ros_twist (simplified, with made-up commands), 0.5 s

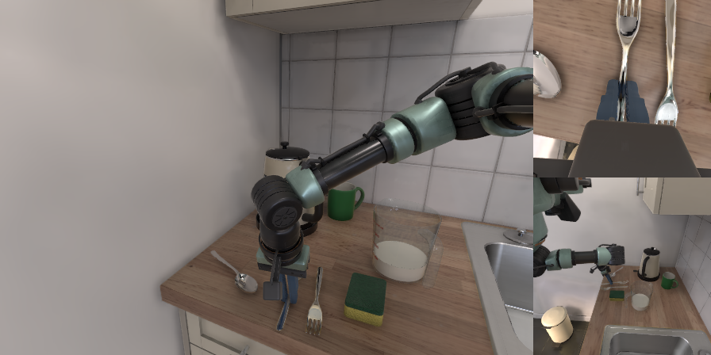R 347 277 925, 34 -3 -94, -8 -100 0, 8. Camera -101 208 1318, 92 23 -32, 24 -97 -1

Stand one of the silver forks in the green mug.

twist: {linear: {x: 0.046, y: -0.030, z: 0.102}, angular: {x: 0.28, y: 0.07, z: -0.40}}
gripper: {position: 0.000}
